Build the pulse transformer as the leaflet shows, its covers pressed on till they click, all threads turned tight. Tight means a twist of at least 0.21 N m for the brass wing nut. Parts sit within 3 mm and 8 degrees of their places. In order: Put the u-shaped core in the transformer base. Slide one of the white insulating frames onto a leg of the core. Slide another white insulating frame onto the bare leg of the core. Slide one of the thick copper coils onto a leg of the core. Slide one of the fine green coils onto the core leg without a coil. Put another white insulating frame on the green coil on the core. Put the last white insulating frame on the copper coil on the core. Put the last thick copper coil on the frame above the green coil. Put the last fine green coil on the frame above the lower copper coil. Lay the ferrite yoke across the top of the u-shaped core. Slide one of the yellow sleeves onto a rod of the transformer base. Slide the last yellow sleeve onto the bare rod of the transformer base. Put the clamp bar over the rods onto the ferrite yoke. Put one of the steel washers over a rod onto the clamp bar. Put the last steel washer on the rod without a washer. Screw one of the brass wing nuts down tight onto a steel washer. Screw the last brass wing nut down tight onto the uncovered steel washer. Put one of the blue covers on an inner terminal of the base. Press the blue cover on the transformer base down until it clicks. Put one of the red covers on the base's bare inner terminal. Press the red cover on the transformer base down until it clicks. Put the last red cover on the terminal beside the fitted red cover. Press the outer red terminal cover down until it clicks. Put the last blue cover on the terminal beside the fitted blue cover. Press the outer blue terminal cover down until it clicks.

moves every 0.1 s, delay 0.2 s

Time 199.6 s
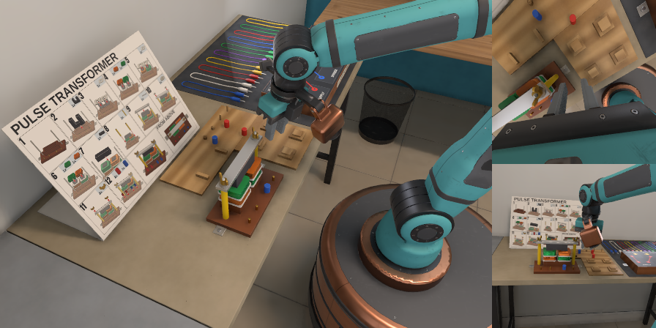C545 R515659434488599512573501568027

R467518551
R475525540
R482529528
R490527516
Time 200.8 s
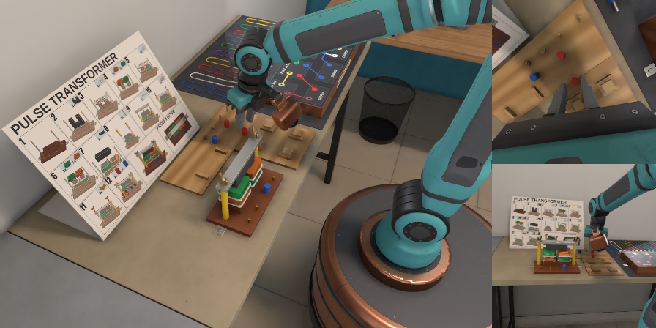C545 R498674460488598513573500568027

R501506499
R501512499
R501516500
R501516500500501500500
R501513500
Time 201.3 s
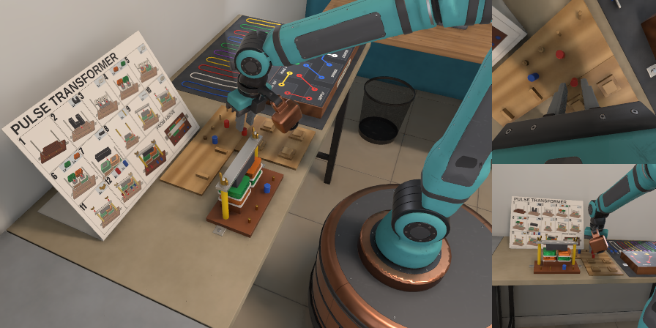C545 R498677460488598513573500568027

R501508499
hold
hold
hold
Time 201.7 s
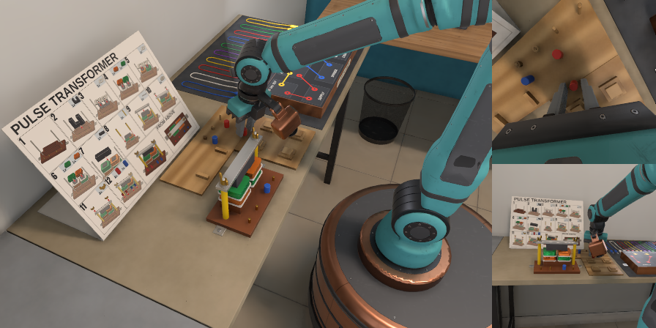C545 R498681460488598513574500568027

R501499500500500500473
hold
hold
hold
R500498500
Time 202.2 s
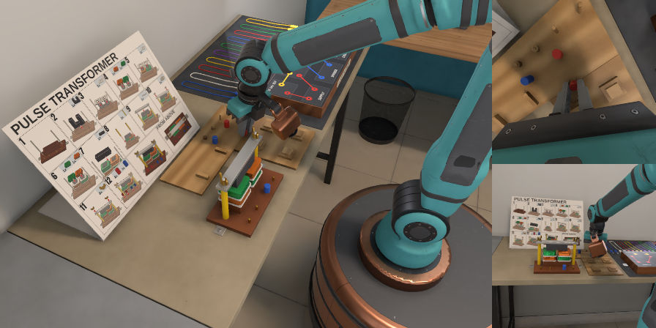C545 R498681460488598513574500568014

R500493500
R501486498
R504476493
R509468486
R515463474
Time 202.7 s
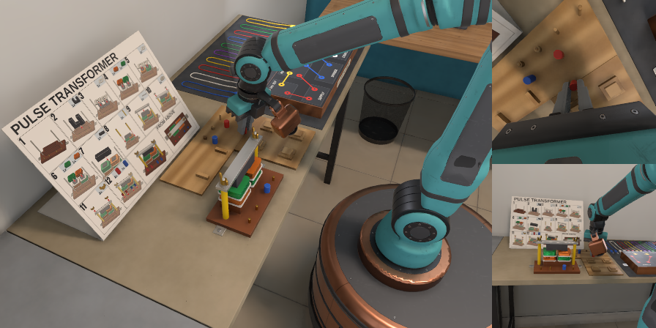C545 R498679460488598513574500568014

R521462463
R526465453
R530468447
R532469445
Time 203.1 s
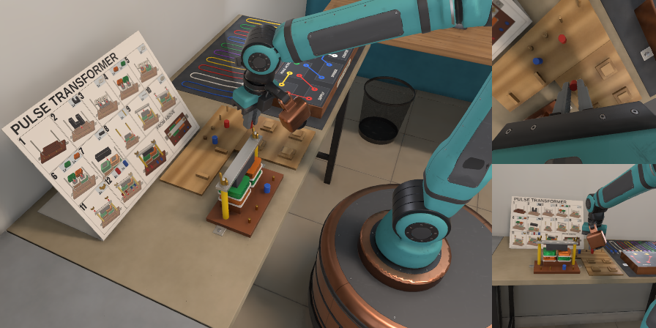C545 R503667451488598513574500567014

R533469445
R530473447
R525479449
R513490449
